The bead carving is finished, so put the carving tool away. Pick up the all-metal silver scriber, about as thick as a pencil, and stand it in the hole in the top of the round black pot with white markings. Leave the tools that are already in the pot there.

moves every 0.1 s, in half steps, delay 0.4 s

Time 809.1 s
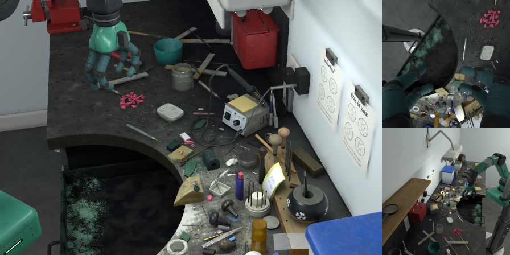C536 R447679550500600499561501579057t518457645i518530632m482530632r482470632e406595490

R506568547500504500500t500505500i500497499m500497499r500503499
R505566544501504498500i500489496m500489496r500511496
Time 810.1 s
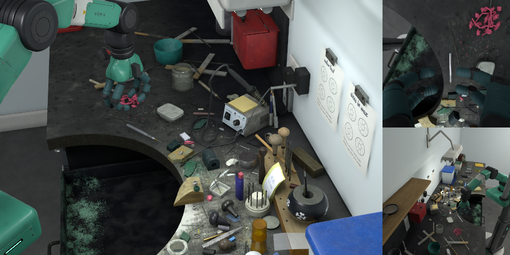C536 R450712572500600499567501574035t518474631i518525631m482525631r482475631e414622511

hold
hold
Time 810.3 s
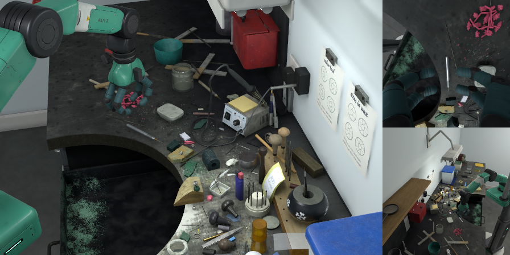C536 R450716574500600500567501574036t518474631i518526631m482526631r482474631e414626513

R501500498500502500500
hold
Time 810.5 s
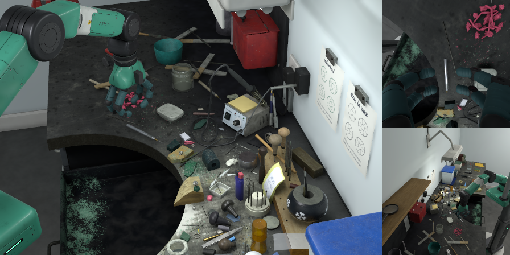C536 R450717574500600500567500574036t518474631i518526631m482526631r482474631e414627513

hold
R501508498t500506500i500495500m500495500r500505500
R502518497500498500500
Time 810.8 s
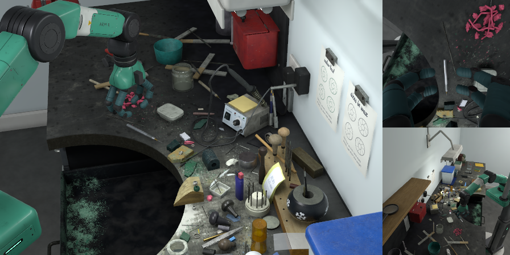C536 R450717575500600500567500574036t518474631i518526631m482526631r482474631e414627513

R503530495t500505500i500495500m500495500r500505500
R503534495500496500500t500502500i500495500m500495500r500505500
